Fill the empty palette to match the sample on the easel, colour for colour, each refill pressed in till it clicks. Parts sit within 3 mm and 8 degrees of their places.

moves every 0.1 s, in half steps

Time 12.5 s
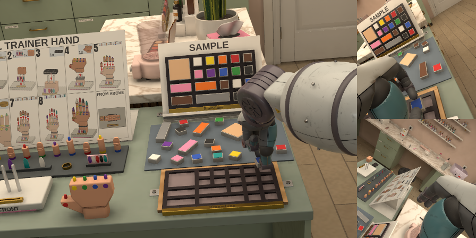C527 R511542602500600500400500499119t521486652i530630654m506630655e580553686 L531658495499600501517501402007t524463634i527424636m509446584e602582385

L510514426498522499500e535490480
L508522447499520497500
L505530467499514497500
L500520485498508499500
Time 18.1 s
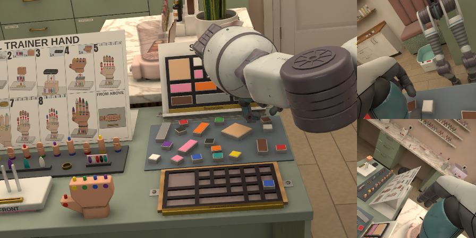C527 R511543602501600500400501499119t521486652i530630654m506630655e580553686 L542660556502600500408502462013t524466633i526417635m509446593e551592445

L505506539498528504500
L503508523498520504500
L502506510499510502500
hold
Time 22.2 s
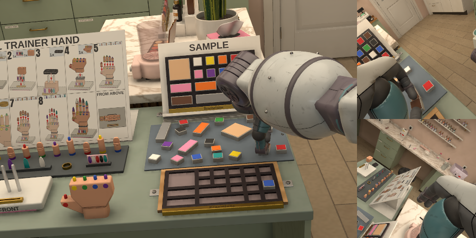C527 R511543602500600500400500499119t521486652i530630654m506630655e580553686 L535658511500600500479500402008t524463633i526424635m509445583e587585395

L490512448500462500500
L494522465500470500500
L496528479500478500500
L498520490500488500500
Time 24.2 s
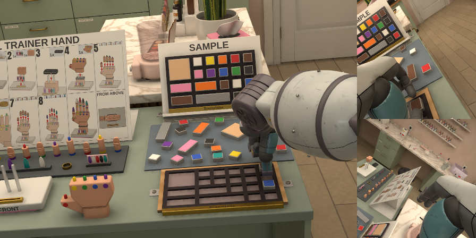C527 R511542602500600500400500499119t521486652i530630654m506630655e580553686 L534664502500600500503500400013t524466633i526418635m509446589e596585389

L501492503506500501500m500500504
L499484506513500501500
L501488518517500501500
L501498527520498500500
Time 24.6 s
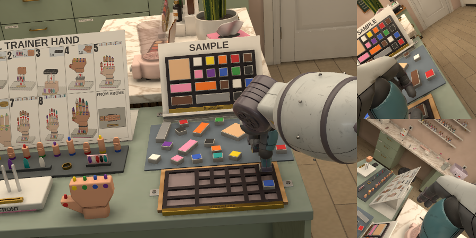C527 R511542602500600500400500499119t521486652i530630654m506630655e580553686 L534662505500600510503510401013t524466633i526418635m509446592e598586388

L500520520e501514503
L499534506504500500500e498512504
L499528502e498510504
hold
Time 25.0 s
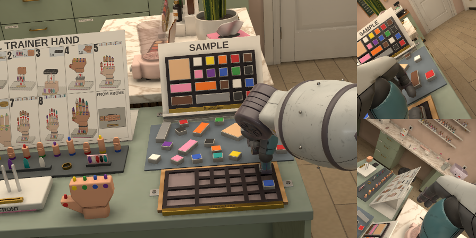C527 R512542601500600500400500499119t521486652i530630654m506630655e580553686 L534664507499599513504513401011t524464630i526418635m509446592e598588388

hold
hold
L500500504t500503504
L504482506
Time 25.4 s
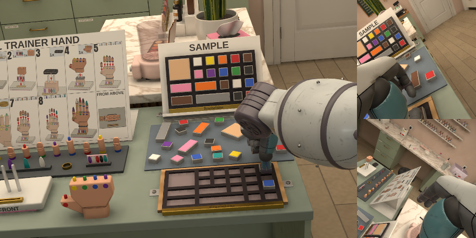C527 R511543602501600500400501499119t521486652i530630654m506630655e580553686 L534663507500599513504513401013t524466633i526418635m509446592e598588388

L510476513498502499500t500503504
L522480525493504501500t500500501
L545490548488508502500t500499499
L560496563485508500500e456488527
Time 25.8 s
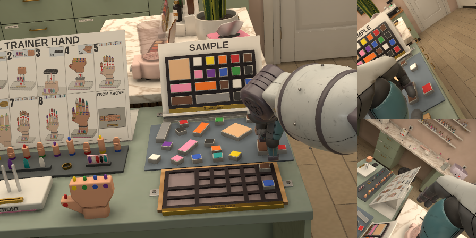C527 R511542602500600500400500499119t521486652i530630654m506630655e580553686 L541660515500600506500506400014t524466634i526418635m509446592e595587390

L549502554485508500500
L529504534489506500500
L513504516
hold
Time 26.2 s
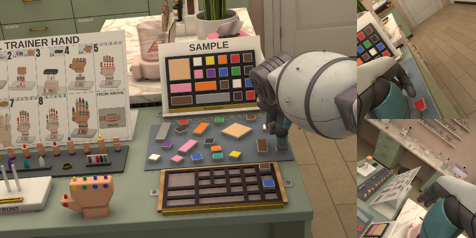C527 R511543602501600500400501499119t521486652i530630654m506630655e580553686 L546661521500600500497500400013t524466633i526418635m509446592e588585395

L503500499
hold
hold
hold
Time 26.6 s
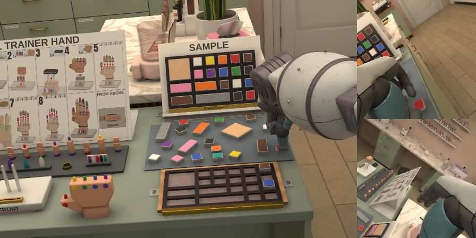C527 R511542602500600500400500499119t521486652i530630654m506630655e580553686 L547661521500600500497500400013t524466633i526418635m509446592e588586395

L499512506
L502522512
L500522509500502500500
L498516504
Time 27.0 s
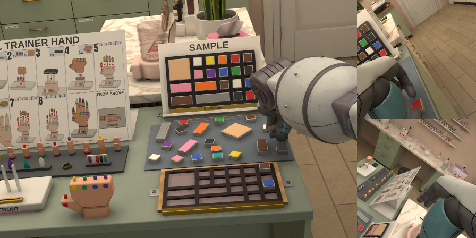C527 R511542602500600500400500499119t521486652i530630654m506630655e580553686 L547665523500600500496500400013t524466633i526418635m509446592e587588396

hold
hold
L500500500t500499500i500502500
Lt500495500i501505500
hold
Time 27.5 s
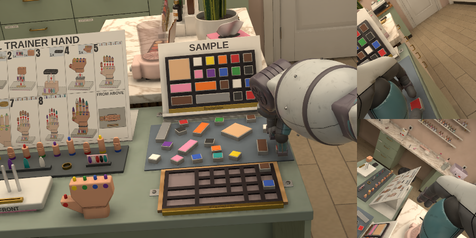C527 R511542602500600500400500499119t521486652i530630654m506630655e580553686 L547665523500600500496500400011t524465633i526420635m509446592e587588396

Li501505500
Li500505500
Lt500502499i500501499
L500500500t500500498i500502498m500500497
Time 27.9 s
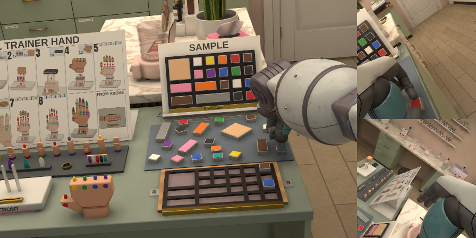C527 R511542602500600500400500499119t521486652i530630654m506630655e580553686 L547665523500600500496500400008t524463634i526424636m509446592e587588396

L500494500m500501496
L499484497t500497499i500503499
L490472489500498500500m500500496
L477466479500496500500m500500496e507476490
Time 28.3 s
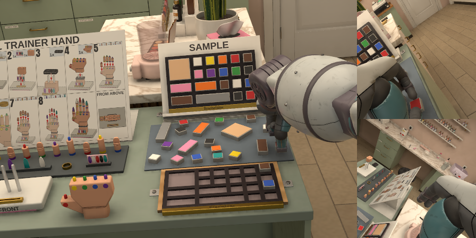C527 R511542602500600500400500499119t521486652i530630654m506630655e580553686 L546662522500600500497500400007t524463633i526424635m509447588e587587395

L455476458500496500500
L434488441500494500500m500499497
L425500432500492500500
L428508434500494500500
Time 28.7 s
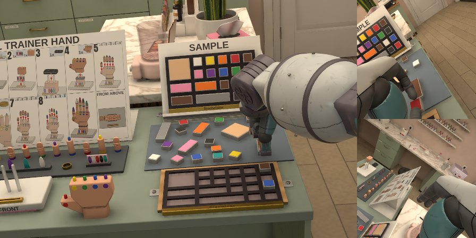C527 R511542602500600500400500499119t521486652i530630654m506630655e580553686 L533658510499600500501500400008t524463633i526424635m509446584e591584392

L447520451498496499500e503500497
L467526470498496499500e500502500
L484518487e500502500
L495506496499498502500
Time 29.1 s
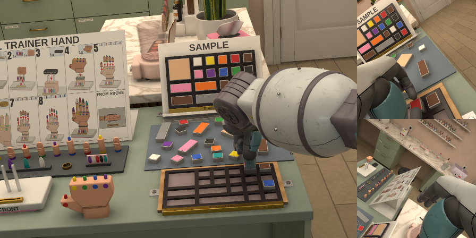C527 R511542602500600500400500499119t521486652i530630654m506630655e580553686 L525663502501600500504500400008t524463633i526424635m509445583e591585392

hold
hold
L502502501500498500500
L503504499500496500500
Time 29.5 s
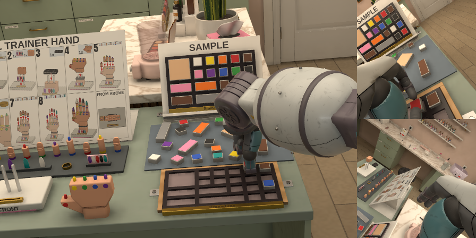C527 R511542602500600500400500499119t521486652i530630654m506630655e580553686 L525663503500600500505500400008t524463633i526424635m509445583e592585392

L503508499
L501510498i500502499
Lt500499500i500501500
L500502500t500501500i500499500
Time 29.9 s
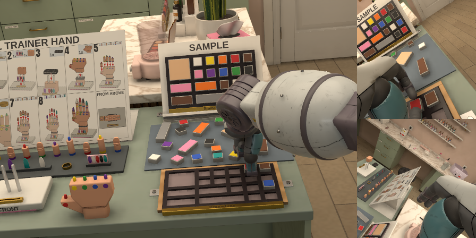C527 R511542602500600500400500499119t521486652i530630654m506630655e580553686 L525664502500600500506500400008t524463633i526424635m509445583e592585392

hold
Lt500502500i500499500
Lt500503500i499495500m500500503
Li499495500m500500506
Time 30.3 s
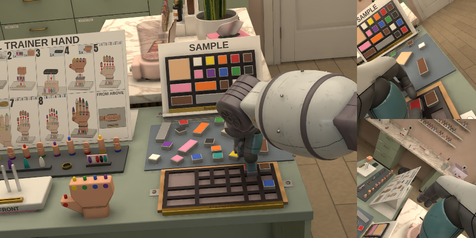C527 R511542602500600500400500499119t521486652i530630654m506630655e580553686 L525664502500600500506500400011t524465633i526422635m509445584e592585392

Lt500501500m500500507
L500498500m500500506
L499492502506500501500
L499484506513500501500m500500502
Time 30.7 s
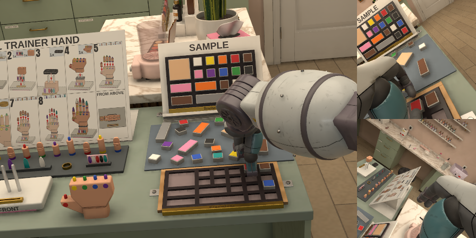C527 R511542602500600500400500499119t521486652i530630654m506630655e580553686 L525664503499600501506501400014t524466633i526418635m509446592e593585391

L499488517518500499500
L499496528520500500500
L499520522513500501500
L499534508
